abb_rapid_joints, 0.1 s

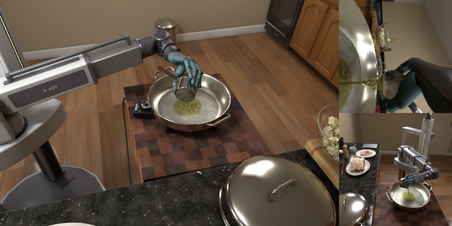R joints -56 97 164 98 88 -144, 588 410 161, 41 -76 -51, 87 16 46, 72, tips 14 2 123, 21 91 122, 4 89 123, -12 84 120, -28 84 106. Torso joints 558. Camera 918 -265 737, -37 62 -69, 86 52 0
MoveAbsJ [-56.2,96.8,164.1,98.0,87.9,-144.4], vmax, fine, tool0;
g_MoveTo 72.4;
Set_thumb [14.4,2.5,122.7];
Set_index [21.4,91.2,122.3];
Set_middle [4.0,88.5,123.1];
Set_ring [-12.4,83.8,119.7];
Set_little [-28.1,84.4,105.7];
Set_torso [558.4];

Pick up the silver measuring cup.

MoveAbsJ [-56.9,96.2,166.4,93.3,87.3,-147.8], vmax, fine, tool0;
g_MoveTo 57.5;
Set_thumb [15.8,26.4,120.7];
Set_index [20.5,71.9,123.3];
Set_middle [4.0,87.5,123.0];
Set_ring [-12.4,83.6,119.7];
Set_little [-28.1,84.4,105.9];
